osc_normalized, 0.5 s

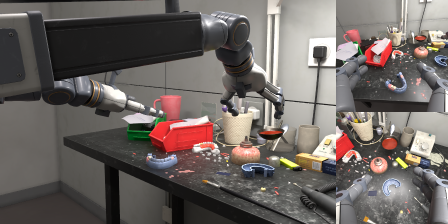R 870 -131 162, 68 18 -71, 36 -93 11, 83, tips 0 -51 145, 12 50 147, -12 50 147. L 709 95 159, 95 9 -30, 5 -99 -13, 99, tips 0 59 145, 12 -57 146, -12 -57 146. Camera 197 -592 285, 65 75 -16, 76 -65 0

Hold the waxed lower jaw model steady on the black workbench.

[0.004, -0.003, -0.263, 0.000, 0.000, 0.000, -0.33, 0.000, 0.000, 0.000, 0.000, 0.000, 0.000, 0.000, 0.000, 0.000, 0.001, 0.004, -0.262, 0.000, 0.000, 0.000, -0.58, 0.000, 0.000, 0.000, 0.000, 0.000, 0.000, 0.000, 0.000, 0.000]
